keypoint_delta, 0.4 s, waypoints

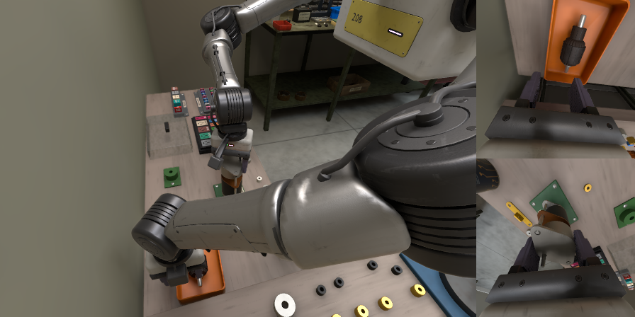R -5 434 438, 0 100 0, -99 0 16, 59. L -100 489 183, 0 100 0, 97 0 23, 50. Base. Camera 591, 2 69 73, 100 -3 0

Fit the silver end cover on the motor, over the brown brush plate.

R500507500490500501509500498 L500500500
